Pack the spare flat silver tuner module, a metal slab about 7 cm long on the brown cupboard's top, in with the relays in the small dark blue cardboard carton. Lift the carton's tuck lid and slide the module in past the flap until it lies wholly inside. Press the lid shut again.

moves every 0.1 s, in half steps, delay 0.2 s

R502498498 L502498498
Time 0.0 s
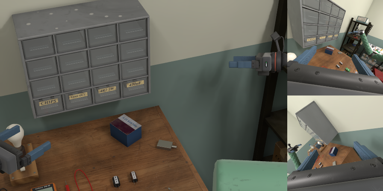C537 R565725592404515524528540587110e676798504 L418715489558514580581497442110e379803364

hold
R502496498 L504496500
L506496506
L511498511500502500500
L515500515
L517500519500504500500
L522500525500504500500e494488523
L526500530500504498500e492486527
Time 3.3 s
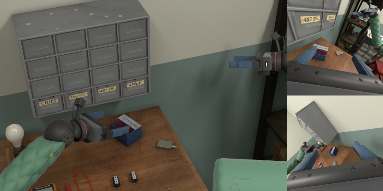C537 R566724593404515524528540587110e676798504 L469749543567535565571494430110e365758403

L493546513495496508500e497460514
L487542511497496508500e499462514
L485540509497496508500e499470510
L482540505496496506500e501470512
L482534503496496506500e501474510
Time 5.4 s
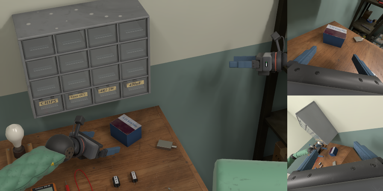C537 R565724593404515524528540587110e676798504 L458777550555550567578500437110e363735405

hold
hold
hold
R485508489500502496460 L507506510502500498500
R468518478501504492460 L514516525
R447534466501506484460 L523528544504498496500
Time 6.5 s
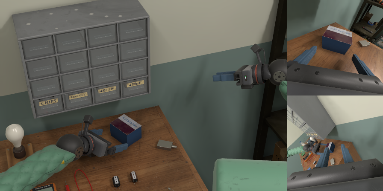C537 R549736583410530531541535585025e678796504 L465784562556546569578500437110e367739416

R420550447500512476500e450502530 L526504534
R420554445500512476500e442508530 L522504523500500500471
R420552445500510476500 L513498511
R422550447500510476500
R422550447502510474500
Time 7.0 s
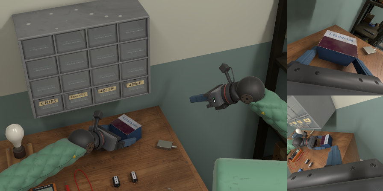C537 R529750570422548540555524580000e668796510 L471786571556545570578500438094e372740428

R420550445502512474500
R422550447500510476500
R424550447500510476500 L504498496
R428548451500510478500 L507498487500504500500
R439540456501510480500 L510496475500508500500
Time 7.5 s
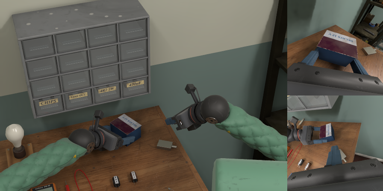C537 R510762559436562546565511575000e649798519 L471786571556545570578500438086e372740428

R456528467501506486500 L515496463500512500500
R472518478499504490500 L519496457500516500500
R489508489 L517496463500514500500
L514496473500510500500
hold
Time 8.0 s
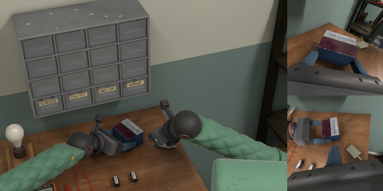C537 R496773549450571550571500570000e631799523 L474786564562545564572499431086e371742425

hold
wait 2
L504496498
R504494498 L506496500
R506494498
hold
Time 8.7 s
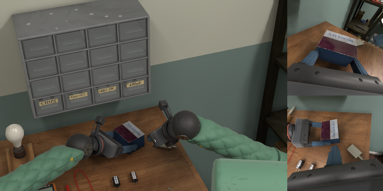C537 R495773549450571550571500570000e630799523 L475786561564545562570499429086e370744423

hold
hold
R492506505502502500500
R485518511502506500500
R477528516500508500500
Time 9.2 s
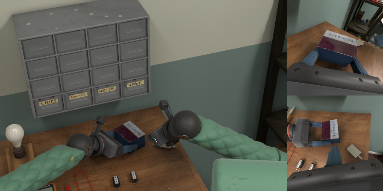C537 R496772549450571550571500570000e630799523 L475786562564545562570499429086e370744423

R475532518500510500500
R479526518
R485518515500504500500
R489508513500502500500
R491502511
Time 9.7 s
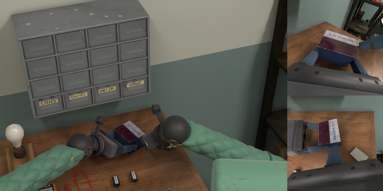C537 R490780553454571554576500566000e625801523 L475786562564545562570499429086e370744423

R496498506
R500496502
hold
hold
R502490500
R500484502
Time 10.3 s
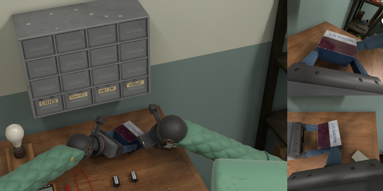C537 R488781555454571554576500565000e623802523 L475786562564545562570499429086e370744423

R500478502
R500472502
R498460504496500498500
R495450508494500496500
R489446513494500494500
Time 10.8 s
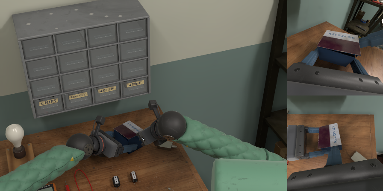C537 R488776556454571554576500565000e622800524 L475786562563545563571499429086e370743423

R485446517494500494500
R481452521494500494500
R480454527494500494500
R480460527496500496500
R482466525496500496500
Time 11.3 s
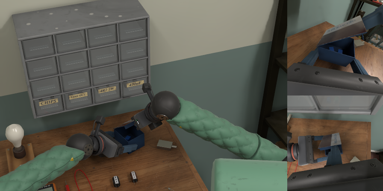C537 R484764560458576549576500565000e614791530 L475786562564545563570499429086e370744423

R495476508
R507484491e511478509
R526490470502500502500e539476509
R537490457504500504500e546486505 L504496498500500502500
R535494459e530508496
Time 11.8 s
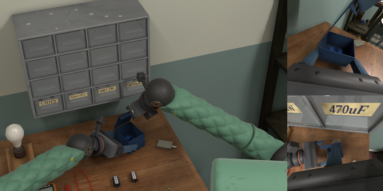C537 R482758563460578548576500565000e609783533 L475786562564545562570499429086e370744423

R524494470502500502500e516512495
R511496485
R506498494
hold
hold
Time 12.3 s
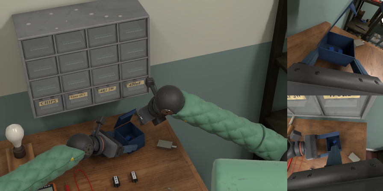C537 R488757555458576549576500565000e616782534 L475786562564545562570500429086e370743423

R512506499500494500540 L504496498500500500524
R522516502500486500540
R538530503498476500540
R550540504498468500540
R556548504498462498527
R559550506498462498500 L502496498
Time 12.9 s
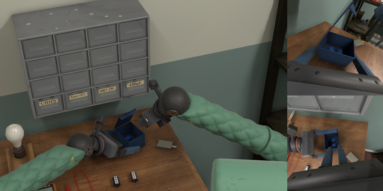C537 R492761556455577545570500572027e624784532 L475786562564545562570500429110e370744424

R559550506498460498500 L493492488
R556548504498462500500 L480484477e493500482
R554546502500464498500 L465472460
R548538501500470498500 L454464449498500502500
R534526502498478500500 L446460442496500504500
